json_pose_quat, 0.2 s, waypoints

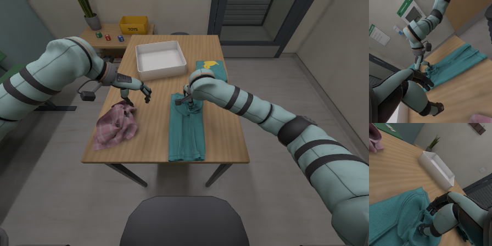R 553 -16 864, 0 -1 -100, 97 25 0, 30, tips 13 17 105, 18 59 105, 4 60 105. L 474 159 954, 0 0 -100, -34 94 0, 40, tips 13 -13 104, 18 -66 105, 3 -66 105. Base. Head 0 48. Camera 156 1 1318, 54 0 -84, 0 -100 0
{"right": {"position": [0.553, -0.016, 0.864], "rotation": [0.003, 0.611, 0.791, -0.002], "gripper": 0.030, "thumb": [0.013, 0.017, 0.105], "index": [0.018, 0.059, 0.105], "middle": [0.004, 0.060, 0.105]}, "left": {"position": [0.474, 0.159, 0.954], "rotation": [0.001, -0.174, 0.985, 0.002], "gripper": 0.040, "thumb": [0.013, -0.013, 0.104], "index": [0.018, -0.066, 0.105], "middle": [0.003, -0.066, 0.105]}, "base": [0.000, 0.000, 0.000], "head": [0.001, 0.836]}

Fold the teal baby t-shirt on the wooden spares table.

{"right": {"gripper": 0.021, "thumb": [0.013, 0.022, 0.105], "index": [0.018, 0.055, 0.105], "middle": [0.004, 0.055, 0.105]}}
